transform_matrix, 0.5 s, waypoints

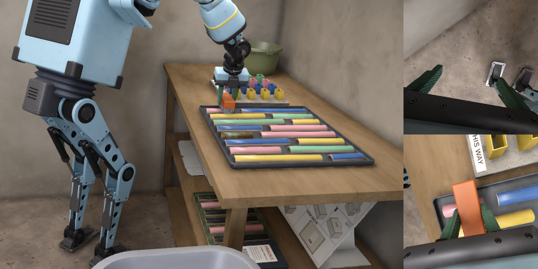R 131 -567 873, 19 19 -96, 69 -73 -1, 39. L 143 322 378, 1 0 -100, 1 -100 0, 110. Base. Camera -1015 -1184 1287, 78 48 -39, 55 -83 7
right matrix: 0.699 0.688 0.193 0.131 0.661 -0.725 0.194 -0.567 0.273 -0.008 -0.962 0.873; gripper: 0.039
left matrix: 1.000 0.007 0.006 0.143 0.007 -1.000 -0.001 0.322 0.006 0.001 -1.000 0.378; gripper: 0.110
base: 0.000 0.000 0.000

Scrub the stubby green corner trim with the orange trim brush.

right matrix: 0.700 0.687 0.192 0.134 0.661 -0.726 0.190 -0.571 0.270 -0.007 -0.963 0.870; gripper: 0.030
left matrix: 1.000 0.000 0.000 0.143 0.000 -1.000 0.000 0.321 0.000 0.000 -1.000 0.378
